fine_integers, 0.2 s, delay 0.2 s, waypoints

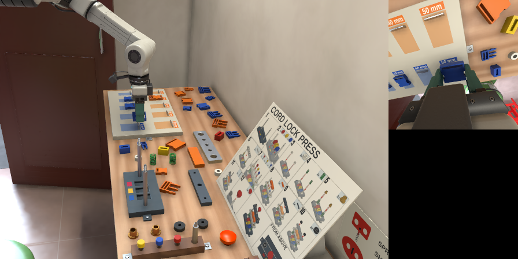R 645 192 72, 0 0 -100, -8 -100 0, 53. Base. Camera 492 -1038 681, 25 85 -47, 97 -25 6
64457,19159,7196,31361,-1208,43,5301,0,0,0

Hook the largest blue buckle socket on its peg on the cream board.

62529,20488,4596,31384,-393,35,4771,17,41,-2
